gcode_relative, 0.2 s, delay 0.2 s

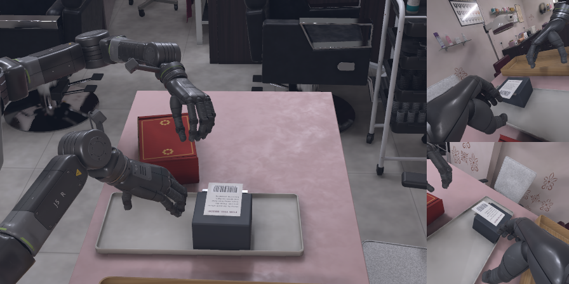R 479 -182 140, -2 29 -96, 100 8 1, 82, tips 15 -2 124, 21 96 126, 4 95 125, -13 95 122, -27 94 108. L 552 46 150, 2 -51 -86, -61 68 -41, 24, tips 15 -27 124, 21 -66 126, 4 -66 125, -12 -67 122, -28 -69 109. Base. Camera 579 -1171 908, 2 84 -54, 100 -4 -3

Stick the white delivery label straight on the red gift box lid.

T2 G91 G1 X14.6 Y-9.6 Z-0.2 A-2.5 B-3.7 C-6.1 S24.3
